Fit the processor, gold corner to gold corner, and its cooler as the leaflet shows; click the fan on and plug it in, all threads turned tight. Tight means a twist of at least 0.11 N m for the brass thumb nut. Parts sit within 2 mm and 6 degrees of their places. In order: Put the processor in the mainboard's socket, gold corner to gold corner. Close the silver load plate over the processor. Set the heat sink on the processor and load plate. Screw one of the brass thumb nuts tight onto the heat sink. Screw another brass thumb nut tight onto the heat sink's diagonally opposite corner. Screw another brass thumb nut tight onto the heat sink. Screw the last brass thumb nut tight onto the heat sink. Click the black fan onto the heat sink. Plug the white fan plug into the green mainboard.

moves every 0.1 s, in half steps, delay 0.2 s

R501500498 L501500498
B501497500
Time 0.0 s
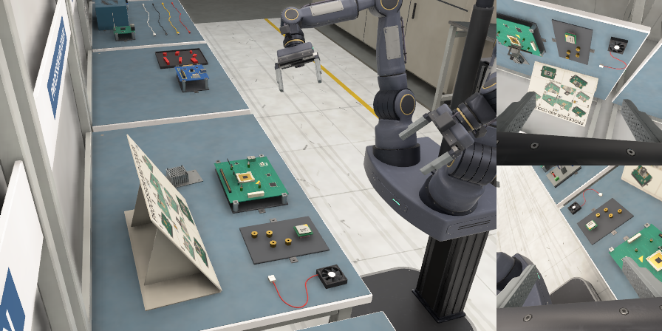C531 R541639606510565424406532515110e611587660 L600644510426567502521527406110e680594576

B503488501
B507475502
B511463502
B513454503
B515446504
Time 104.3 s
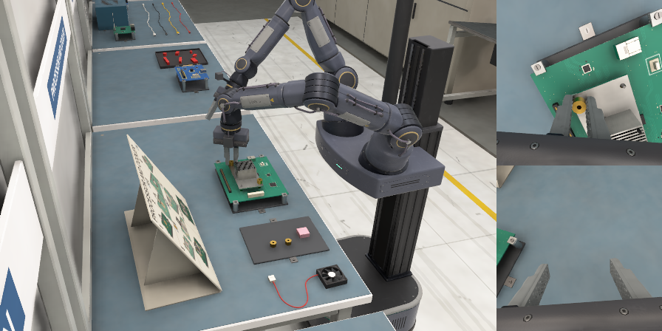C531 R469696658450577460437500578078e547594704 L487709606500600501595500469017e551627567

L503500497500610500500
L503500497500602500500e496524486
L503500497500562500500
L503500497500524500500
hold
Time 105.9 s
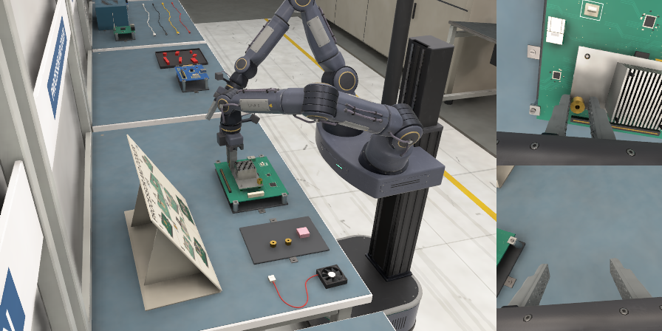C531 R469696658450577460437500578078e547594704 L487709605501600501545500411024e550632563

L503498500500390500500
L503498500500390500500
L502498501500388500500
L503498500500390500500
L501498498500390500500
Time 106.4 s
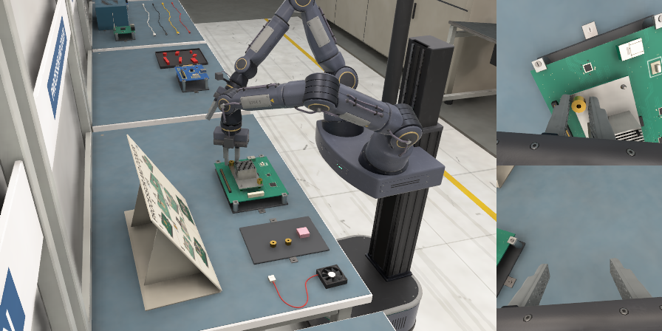C531 R469696658450577460437500578078e547594704 L487709605500600501600500494024e552626567

L503498500500390500500e501488517
L503498500500392500500
L503498500500392500500
L501498498500388500500
L501498498502388501500
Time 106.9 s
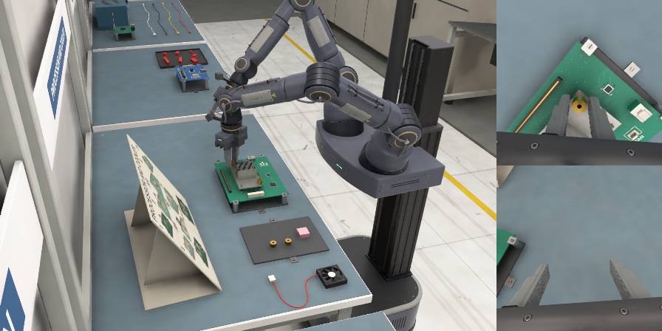C531 R469696658450577460437500578078e547594704 L487709605500600500555500583024e552621573

L503498500502388501500
L503498500500390500500
L503498500500390500500
L503498500500390500500e500494521
L503498500500388500500
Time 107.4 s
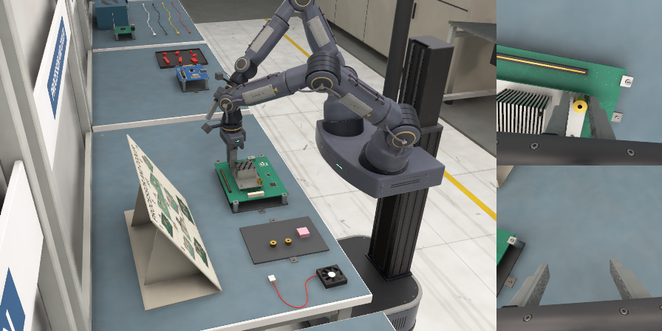C531 R469696658450577460437500578078e547594704 L487709605499600499454500589024e554617581

L503500500500388500500
L503500500500390500500
L503498500500392500500
L501498498502398501500
L501498498502438501500
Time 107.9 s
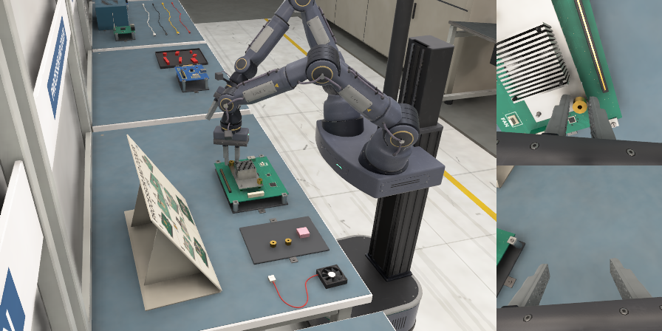C531 R469696658450577460437500578078e547594704 L487709605501600499400501505024e554614588

L503498500500478500500
hold
L501498498500502500476
hold
hold
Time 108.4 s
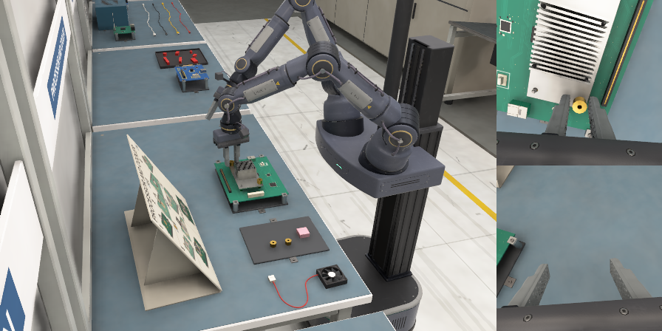C531 R469696658450577460437500578078e547594704 L487709606501600500410500457024e555613592

hold
L503500500499508502500
L503500500499546502500
L503500500500588500500
L503500500500606500500
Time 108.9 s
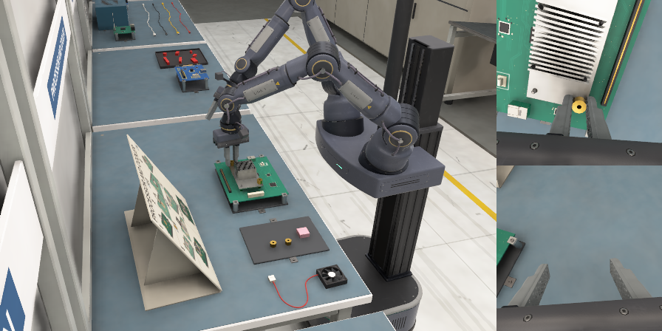C531 R469696658450577460437500578078e547594704 L487709605500600499408500460017e555613592

L503500500500610500500
L503500500500612500500e493514462
L504500498500610500500
L504500498501610498500
L504500498501608498500
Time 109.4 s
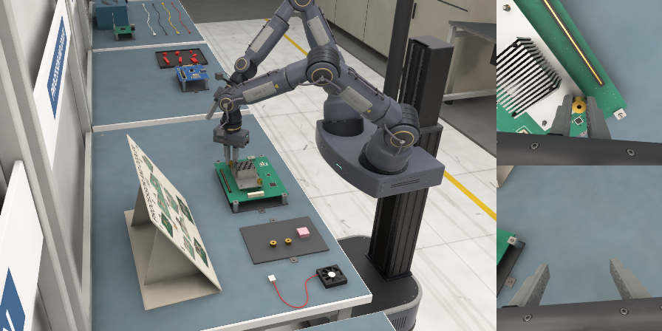C531 R469696658450577460437500578078e547594704 L487709605500600499414500551017e554615584

L504500498500608500500
L504500498500612500500
L504500498500610500500
L504500498500610500500
L504500498500612500500e494524473
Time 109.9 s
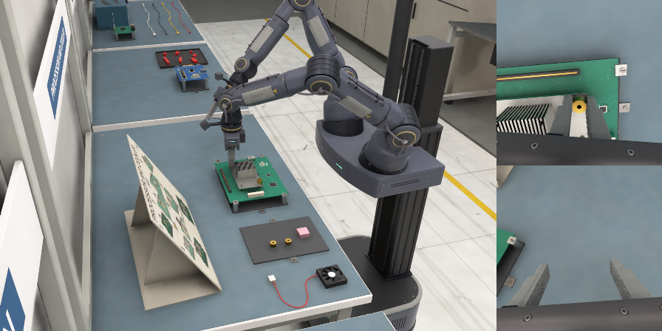C531 R469696658450577460437500578078e547594704 L487709606499600500501500600017e553619577

L504500498500612500500
L504500498500610500500
L503500497500610500500
L503500497500610500500
L503500497500612500500
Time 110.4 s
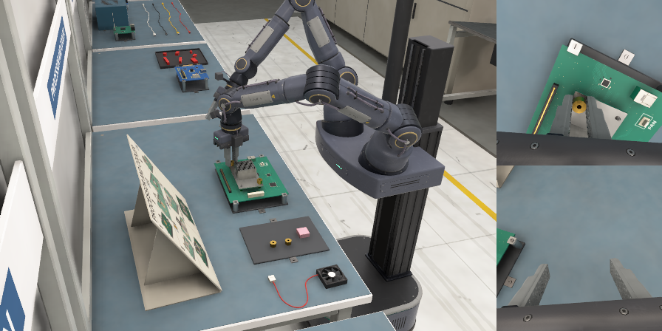C531 R469696658450577460437500578078e547594704 L487709606500600501587500550017e552624570

L503500497500612500500e494524479
L503500500499612502500
L504500501500610500500
L504500501500604500500
L504500498500568500500
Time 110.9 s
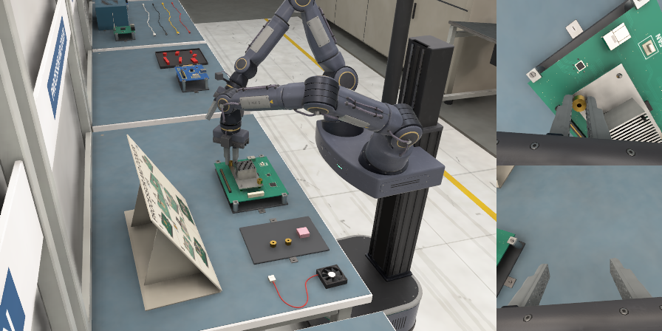C531 R469696658450577460437500578078e547594704 L486709605500600500587500450017e551629565

hold
hold
L504500498500502500500
hold
hold
L504500498500500500510
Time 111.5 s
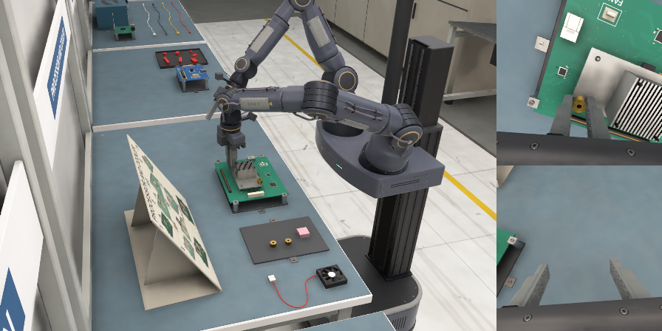C531 R469696658450577460437500578078e547594704 L487709606500600500552500415016e550631564

hold
hold
hold
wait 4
L501488498
L501474498
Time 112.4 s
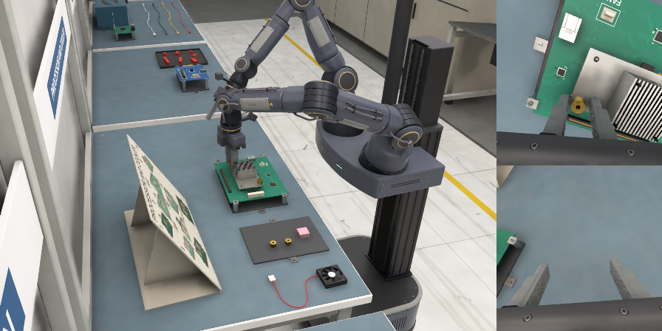C531 R469696658450577460437500578078e547594704 L487709605500600500552500414026e550631564

L502456501e506490500
L504444498500496500500
L511446475500476500500
L519454451500452500507
L529468422500432500500
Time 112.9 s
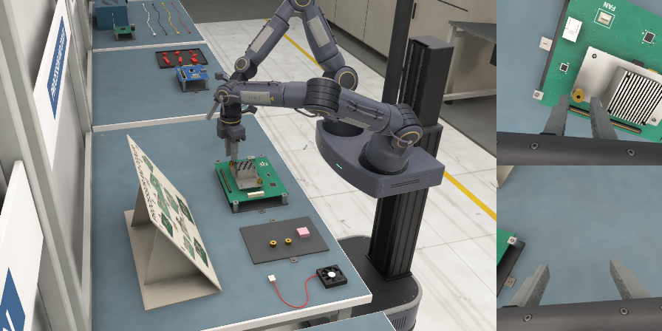C531 R469696658450577460437500578078e547594704 L487701605500600500553500415026e552628564

L536482404500424500500
L539494395500418500500
L539500395500418500500
L537506400501420498500e548484460
L537508397500416500500e549488463
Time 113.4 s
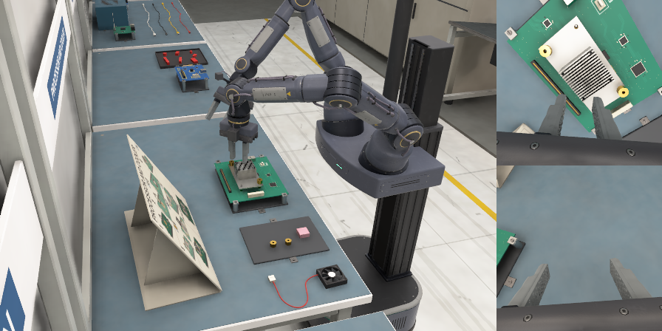C531 R469696658450577460437500578078e547594704 L494694584500600500593500462033e565618554

L539510398500418500500
L540512397500418500500
L537516397500418500500
L536518398500418500500
L536520401500420500500
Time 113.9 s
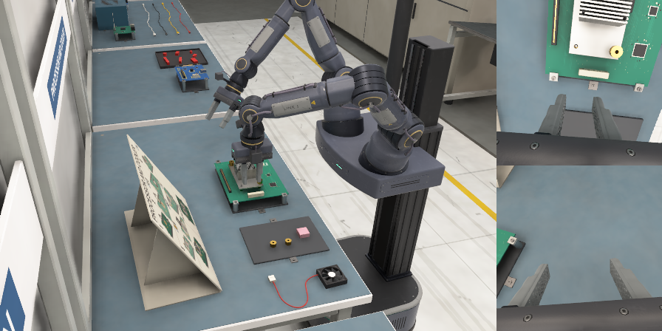C531 R469696658450577460437500578078e547594704 L504696556499600501592500538033e579613545

L536522401498418499500
L538528403498418499500
L534532407500422500500
L529534424500434500500
L522536442500446500500
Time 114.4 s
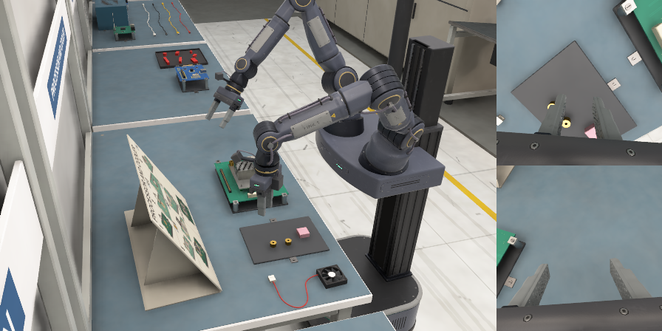C531 R469696658450577460437500578078e547594704 L514703528500600500538500593033e585613540

L513532467500462500500
L506522487499480502500
L503510500
hold
hold
